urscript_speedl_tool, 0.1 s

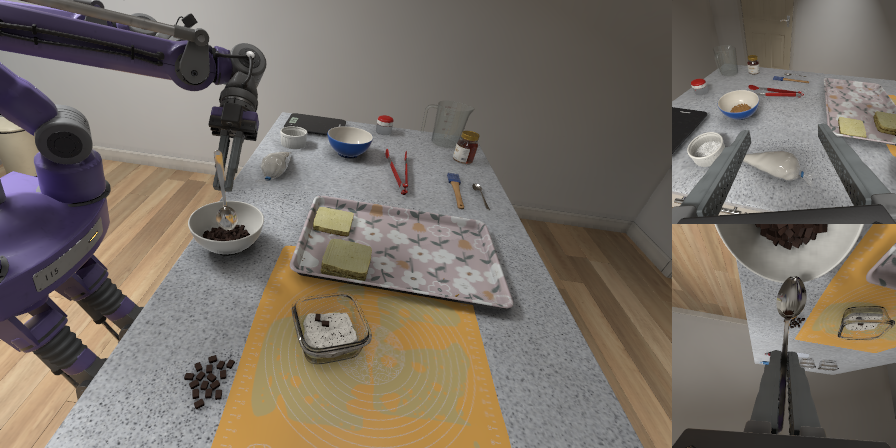R -163 333 577, -3 62 -78, 100 4 0, 7. L -222 277 998, 92 38 3, 8 -12 -99, 80. Camera 523, 6 57 82, 99 -10 0

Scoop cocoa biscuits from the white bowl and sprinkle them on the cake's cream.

speedl(in_tool([0.084, 0.000, 0.042, 0.26, -0.40, 0.05]), a=5) # right
rq_move(254) # right
speedl(in_tool([0.000, 0.000, 0.000, 0.00, 0.00, 0.00]), a=5) # left
rq_move(0) # left
